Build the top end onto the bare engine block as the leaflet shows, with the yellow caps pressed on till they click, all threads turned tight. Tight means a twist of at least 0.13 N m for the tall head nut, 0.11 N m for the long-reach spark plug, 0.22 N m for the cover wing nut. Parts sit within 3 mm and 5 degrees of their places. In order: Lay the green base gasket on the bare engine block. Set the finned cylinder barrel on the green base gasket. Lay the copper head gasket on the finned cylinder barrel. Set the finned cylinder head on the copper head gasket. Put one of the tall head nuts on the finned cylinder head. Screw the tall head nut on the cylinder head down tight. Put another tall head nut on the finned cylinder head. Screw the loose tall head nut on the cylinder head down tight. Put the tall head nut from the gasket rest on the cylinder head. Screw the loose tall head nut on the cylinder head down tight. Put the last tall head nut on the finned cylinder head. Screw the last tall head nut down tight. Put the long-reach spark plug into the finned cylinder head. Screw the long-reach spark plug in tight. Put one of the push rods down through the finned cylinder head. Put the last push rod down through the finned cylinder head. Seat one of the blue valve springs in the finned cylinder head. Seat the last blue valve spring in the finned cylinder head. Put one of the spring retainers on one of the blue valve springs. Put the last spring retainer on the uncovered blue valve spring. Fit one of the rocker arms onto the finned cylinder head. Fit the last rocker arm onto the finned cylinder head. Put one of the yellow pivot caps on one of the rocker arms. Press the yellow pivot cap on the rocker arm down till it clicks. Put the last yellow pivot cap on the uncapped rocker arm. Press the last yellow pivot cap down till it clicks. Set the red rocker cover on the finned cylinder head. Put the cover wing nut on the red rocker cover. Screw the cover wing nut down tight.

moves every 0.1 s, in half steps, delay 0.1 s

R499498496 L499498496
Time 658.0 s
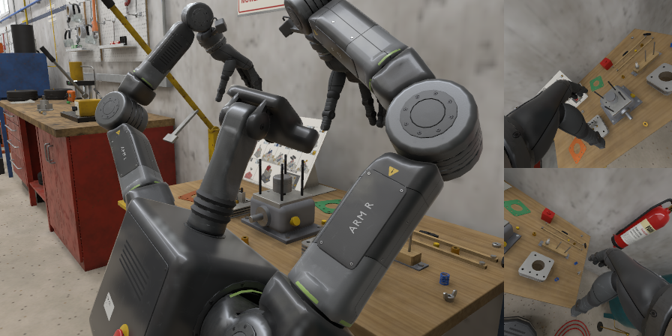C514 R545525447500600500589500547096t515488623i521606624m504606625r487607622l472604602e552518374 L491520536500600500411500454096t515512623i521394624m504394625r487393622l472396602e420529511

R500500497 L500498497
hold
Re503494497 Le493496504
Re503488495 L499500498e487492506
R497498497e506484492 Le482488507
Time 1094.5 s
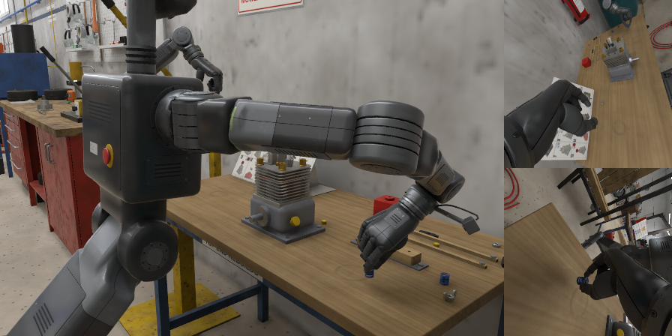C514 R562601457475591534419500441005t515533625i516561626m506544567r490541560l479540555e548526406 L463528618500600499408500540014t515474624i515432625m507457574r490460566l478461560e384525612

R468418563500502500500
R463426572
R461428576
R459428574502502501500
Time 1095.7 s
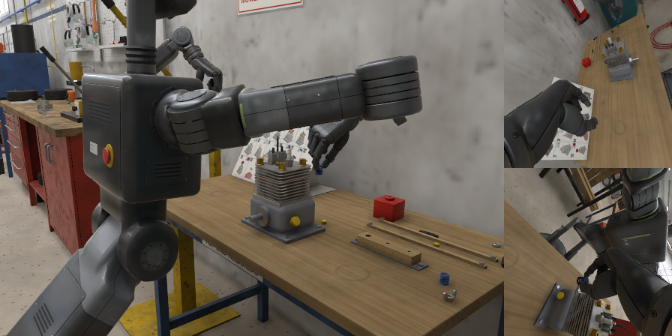C514 R539556501477591534417500444005t515533625i516561626m506544567r490541560l479540555e554509426 L463528619500600499408500540014t515474624i515432625m507457574r490460566l478461560e384525612

R458438579502504501500
R456450582
R453462590t502507498i501495499m500500501r500501500
R451480593502502501500e492478591
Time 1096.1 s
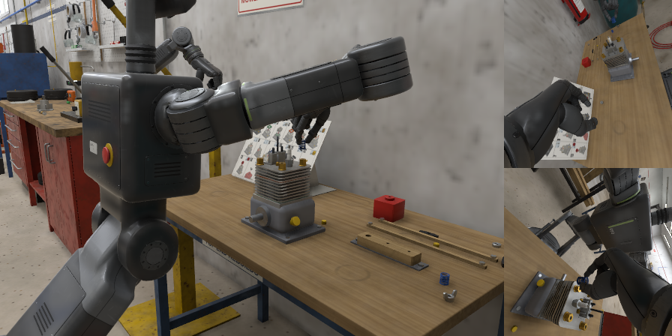C514 R531545518477591535416499446005t515533625i516561626m506544567r490541560l479540555e554502441 L463528619500600499408500539014t515474624i515432625m507457574r490460566l478461560e383524612

R451496593
R454510588500504500500i501493498
R460520577t500507498i501491498m500500499l500500499
R469528554t500508497i501491497m500500498r500501499l500501499
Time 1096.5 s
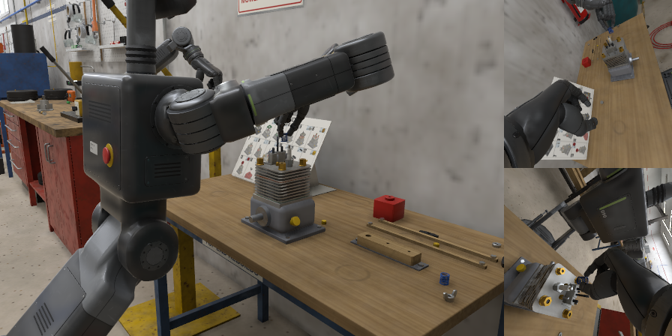C514 R521545538477591535415499448004t516534625i516562626m506544568r490541560l479540555e552499459 L463528619500600499408500539014t515474624i515432625m507457574r490460566l478461560e384525612

R484534528t500507498i501492498r500501498l500501498
R495530506i501493498
Rt501506499i501495499r500499500l500499500
Rm500500501
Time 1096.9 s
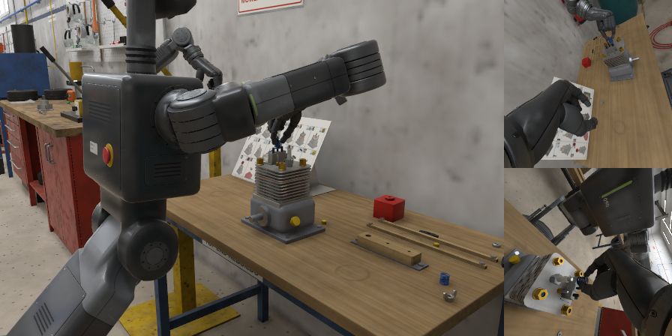C514 R518551544477591535415499448005t515533625i516561626m506544566r490542558l479541553e551502467 L463528619500600499408500540014t515474624i515432625m507457574r490460566l478461560e384525612

R500498497i500494498r500500501l500499501
Rr500500501
hold
hold
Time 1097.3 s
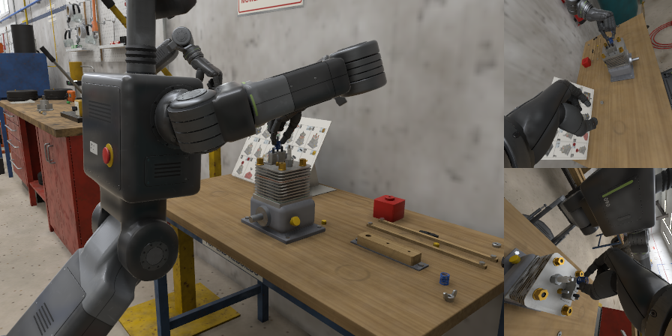C514 R518551544477591535415499448005t516533625i515561626m506544567r490541560l478540554e551502467 L463528619500600499408500540014t515474624i515432625m507457574r490460566l478461560e384525612

R501498496
R502498494
hold
hold
hold
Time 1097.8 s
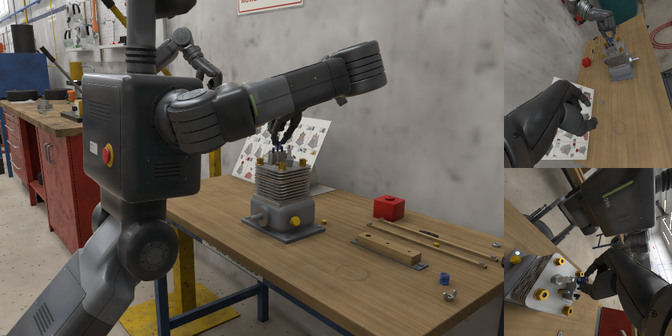C514 R518551543477591535415499448005t516533625i515561626m506544567r490541560l478540554e552502467 L463528619500600499408500540014t515474624i515432625m507457574r490460566l478461560e384525612

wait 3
R498500493503500500500
R498504489506500499500
R498508489
R500510493
R500512497
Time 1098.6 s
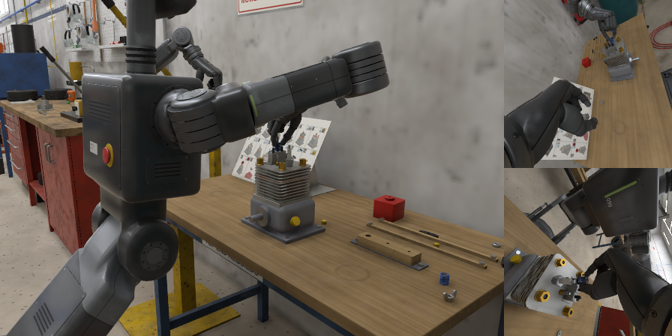C514 R518552542478590538415501448005t516533625i515561626m506544567r490541560l478540554e552502464 L463528619500600499408500540014t515474624i515432625m507457574r490460566l478461560e384525612

R498512499
R498510499
R500508497t500507498m500500501l501500501
R501508496
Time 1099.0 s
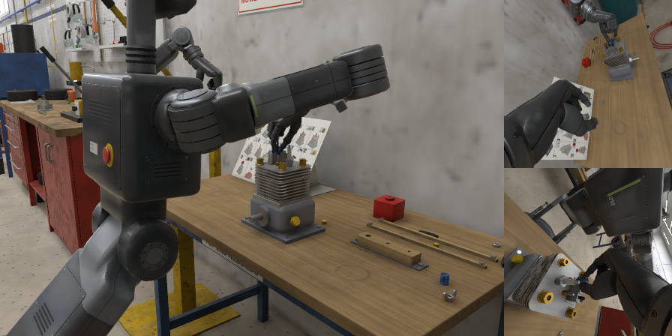C514 R518555543478590537415500448005t516533625i515561626m506544567r490541560l478540554e553504465 L463528619500600499408500540014t515474624i515432625m507457574r490460566l478461560e384525612

R501510496
R500518497
R500528497
R500528497
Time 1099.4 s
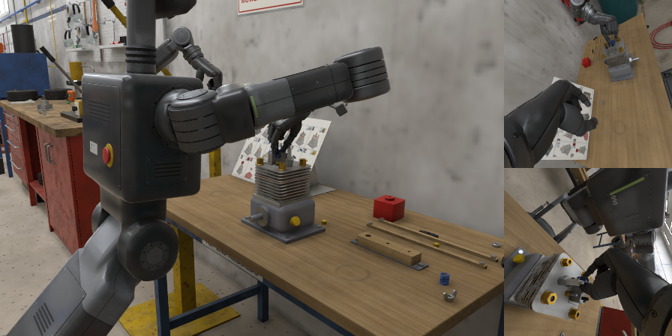C514 R518558542478590537415500448004t515533625i515561626m507544568r490541560l479540555e553505465 L463528619500600499408500540014t515474624i515432625m507457574r490460566l478461560e384525612

R500520497
R498510496
hold
Ri501493498
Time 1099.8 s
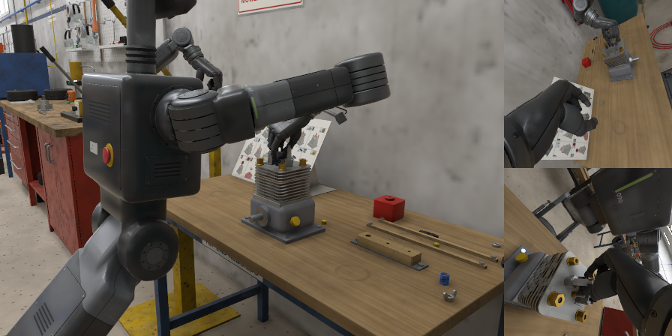C514 R518562543478590537415501448005t514533625i515561626m507544568r490541560l479540555e553507465 L463528619500600499408500539014t515474624i515432625m507457574r490460566l478461560e384525612

Rt502508498m500500499l500501499
Rt502509498i501492498m500500498r500501499
Rt501505499i500496499m500500499r500500499
Rt500501500i500501500m500500501r500499500l500499501
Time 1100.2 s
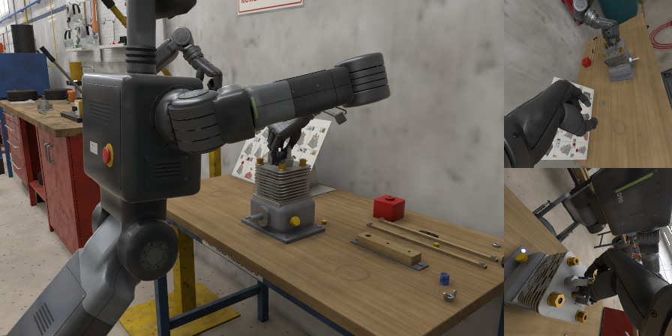C514 R518562543478590537415501448005t514533625i515561626m507544567r490541560l479541554e553507465 L463528619500600499408500540014t515474624i515432625m507457574r490460566l478461560e384525612

Rt500499500r500499501l500499501
Rt501498500i500502500
Rt501498500i500502500
Rt501498500i499503500
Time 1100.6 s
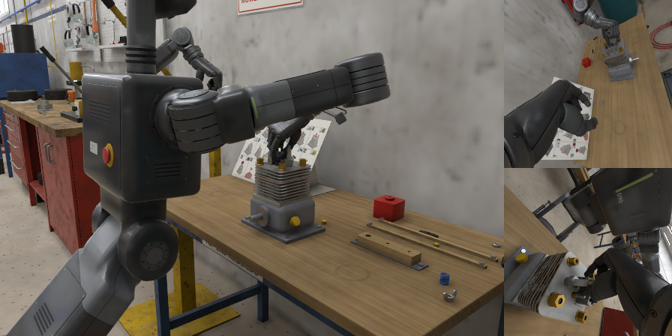C514 R518562542478590537415500448008t513531625i515562626m507544568r490541560l478540555e553507465 L463528619500600499408500540014t515474624i515432625m507457574r490460566l478461560e384525612

Rt501496500i499504500
hold
Rt501497500
Rt500499500
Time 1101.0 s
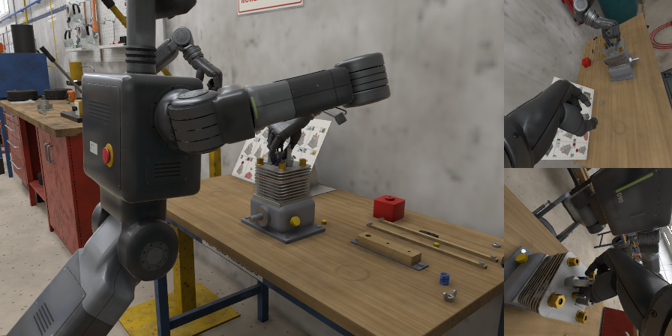C514 R518562542478590537415500448013t514527625i515566626m507544568r490541560l478540555e553508465 L463528619500600499408500539014t515474624i515432625m507457574r490460566l478461560e384525612

Rt500501500i500499500m500500502r500500502l500500502
Rr500499503l501499502
Rt501502500m500500502l501499503
Rm500500502r500500502
Rr500500502l500500502
R500496497m499500502
R500482497t500500499m499500502r500500502
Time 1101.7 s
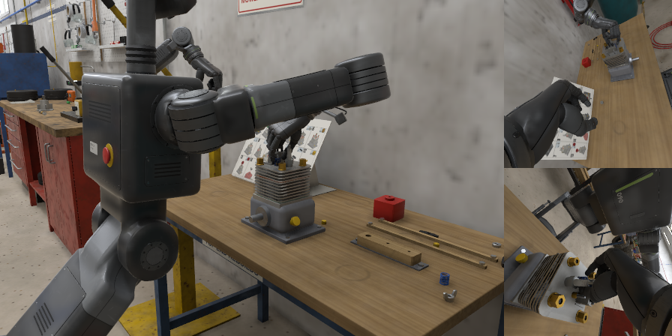C514 R518562542478590537415500448012t515528625i515566626m507544571r490540564l479539558e553508465 L463528619500600499408500540014t515474624i515432625m507457574r490460566l478461560e384525612

R500466497e496480499
R500456497m500500502e496474499
R501450496t500498500i500502499e493474502
R506430492498492499500t500495500i500504499e491472506
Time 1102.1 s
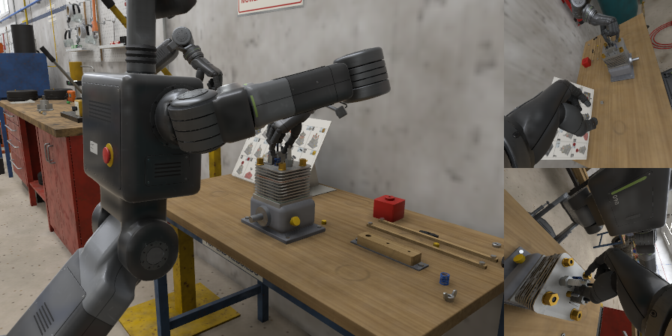C514 R518557542478590537415501448012t515528624i515566626m506544573r490540566l479539559e553504465 L463528619500600499408500540014t515474624i515432625m507457574r490460566l478461560e384524612

R518412483497480498500i500504500e486464512
R543432460495470496500e490472503
R568462436494464495500e498486486
R584488421492462494500l500500501
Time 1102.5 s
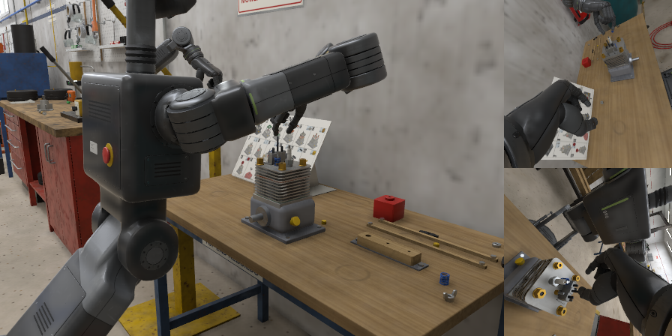C514 R522543539475591533422501438019t515523624i515570625m506544574r490540566l479539559e551498465 L463528619500600499408500540014t515474624i515432625m507457574r490460566l478461560e384524612

R588496419493462492500
R583500422495466494500e502492477
R577500428495468494500e487456480
R576500425493466492500e466416489
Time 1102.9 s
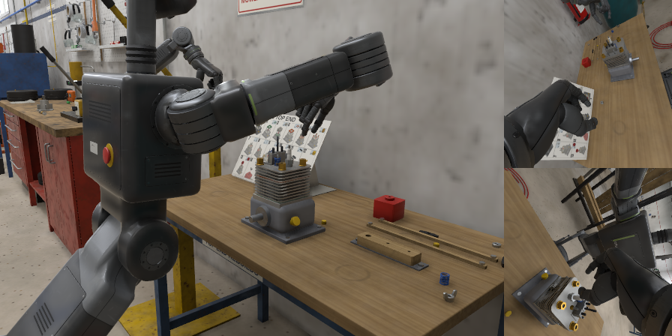C514 R539541523471593523440501420019t515523624i515570626m506544574r490540566l478539560e552498460 L463528619500600499408500540014t515474624i515432625m507457574r490460566l478461560e384525612

R580498423494464491500e454404498
R585498416497464490500e457420498
R588498416497464490500e470448493
R589500414497464490500e484470485
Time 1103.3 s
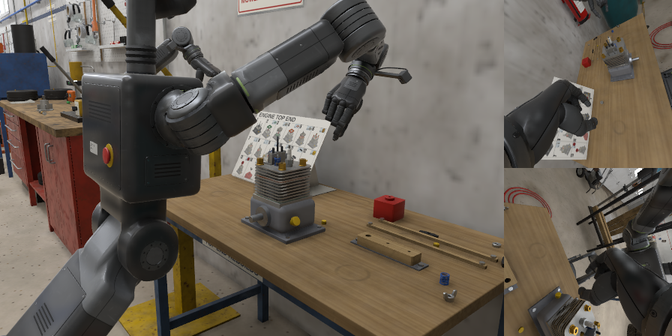C514 R554541508472595513461501408019t515523624i515570626m506544574r490540566l478539560e545482458 L463528619500600499408500539014t515474624i515432625m507457574r490460566l478461560e383525612

R587500418497464490500e496488475
R585500416497462490500e504498465
R586500415497462490500
R585502416497462490500e514516448
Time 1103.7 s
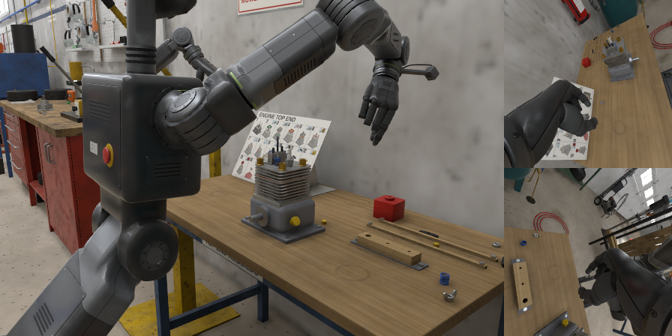C514 R572541491475597505485501401019t515523624i515570626m506544574r490540566l478539560e543478453 L463528619500600499408500540014t515474624i515432625m507457574r490460566l478461560e384525612

R586502415498462489500e516520442
R586506415501462488500e510516440
R584512418501460488500e511524436
R574536425501456488500e514536428
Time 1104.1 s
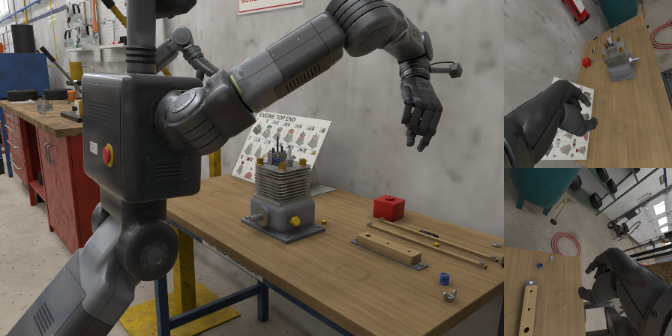C514 R590541475481598499511501401019t515523624i515570626m506544574r490540566l478539560e546481442 L463528619500600499408500539014t515474624i515432625m507457574r490460566l478461560e384525612

R562566437501452488500e518558419
R542592457504452488500e519574417
R522610477506456489500e517580428
R507618490506460489500e514584441
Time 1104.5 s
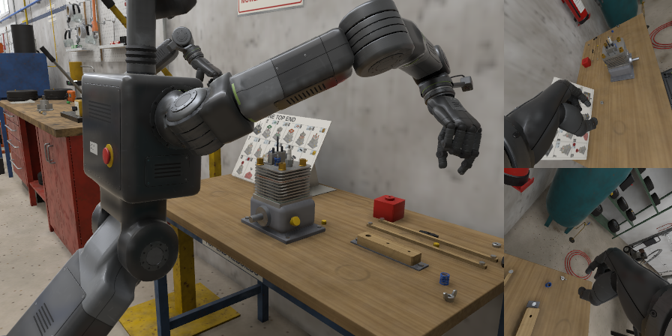C514 R602553463488599496540501409019t515523624i515570626m506544574r490540566l478539560e549492427 L463528619500600499408500539014t515474624i515432625m507457574r490460566l478461560e384525612

R498618496504462491500e510584450
R497616498506464492500e505580454
R497614498508464493500e502570461
R500606497506468495500e498556473
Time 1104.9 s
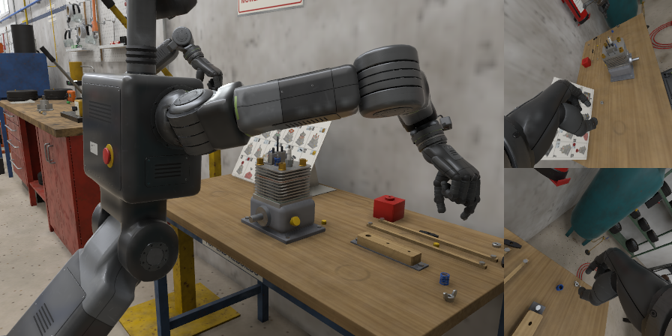C514 R604577462495600497564500423019t515523624i515570626m506544574r490540566l478539560e551508417 L463528619500600499408500539014t515474624i515432625m507457574r490460566l478461560e384525612

R497600498506472495500e499554482
R498580499504482495500e500546490
R497562498502492497500e501528498
R498536499e502516501
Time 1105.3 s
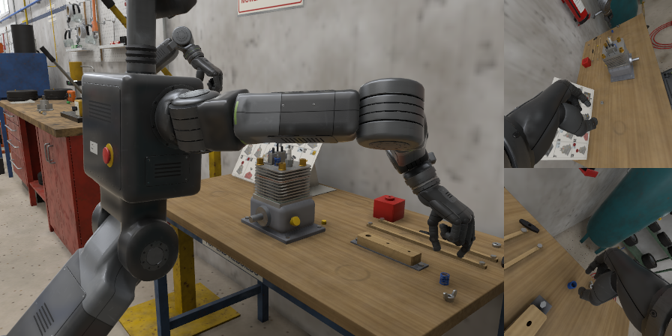C514 R604597461499600500577501436019t515523624i515570626m506544574r490540566l478539560e551519412 L463528619500600499408500540014t515474624i515432625m507457574r490460566l478461560e384524612

R500512500e502504504
R498502499500500500500
hold
hold
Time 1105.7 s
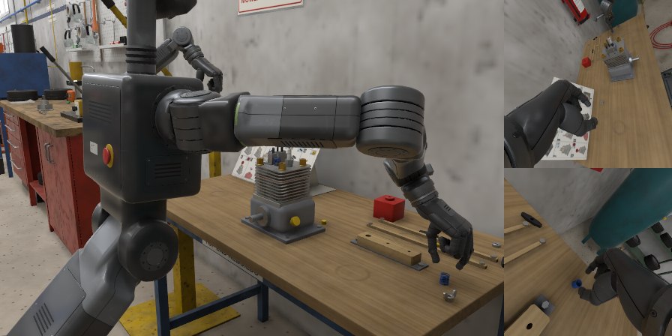C514 R604602461500600500578500437019t515523624i515570626m506544574r490540566l478539560e551521413 L463528619500600499408500539014t515474624i515432625m507457574r490460566l478461560e384525612

hold
hold
R499498502
hold
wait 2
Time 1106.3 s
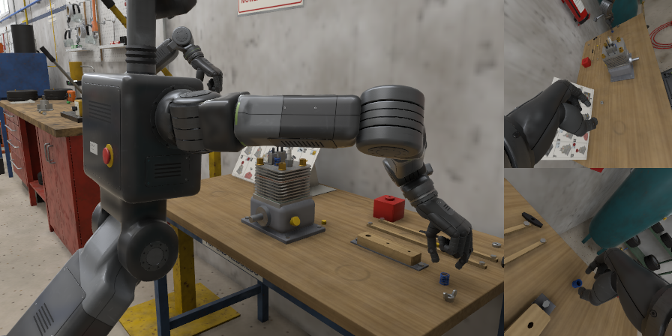C514 R604602462499600500578500437019t515523624i515570626m506544574r490540566l478539560e551521413 L463528619500600499408500540014t515474624i515432625m507457574r490460566l478461560e384525612

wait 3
R497516500
R494532501500498500500
R494538501
R497528500501500498500
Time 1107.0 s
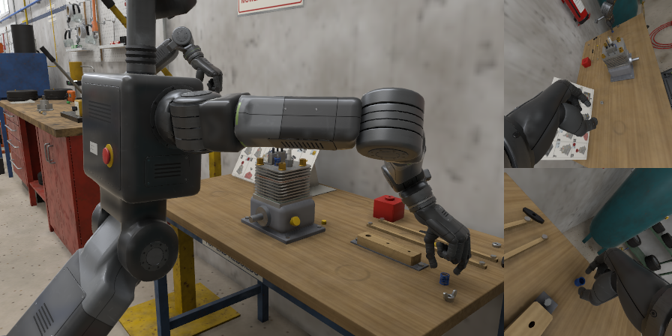C514 R603607462499600500578500438019t515523624i515570626m506544574r490540566l478539560e552522414 L463528619500600499408500540014t515474624i515432625m507457574r490460566l478461560e384525612

R500516500
hold
hold
Rt500502501i500496500
Rt500504501i500494500
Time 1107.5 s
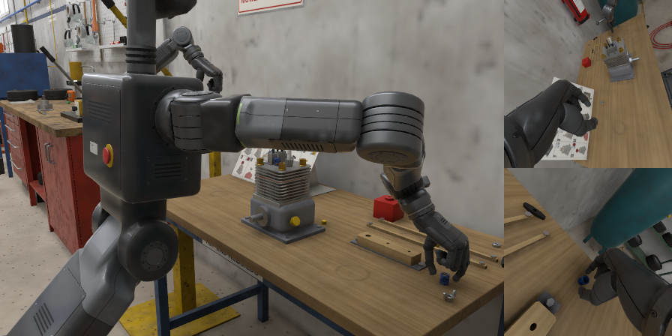C514 R603610462500600500578500438019t515523624i515570626m506544574r490540566l478539560e552524415 L463528619500600499408500540014t515474624i515432625m507457574r490460566l478461560e384525612

Rt500505500i500494500
Rt500506500i500494500
Rt500506500i500494500
Rt500505500i500494500
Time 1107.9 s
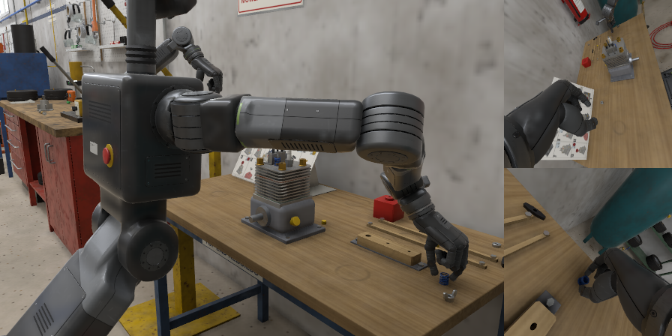C514 R603610462500600500578500438011t515528625i515564626m506544574r490540566l478539560e552524415 L463528619500600499408500540014t515474624i515432625m507457574r490460566l478461560e384525612

Rt500502499i500497499
R498498499t501506498i501494498m500500499r500500499l500500499
Rt501510497i501491497m500500497r500500497l501500497
hold
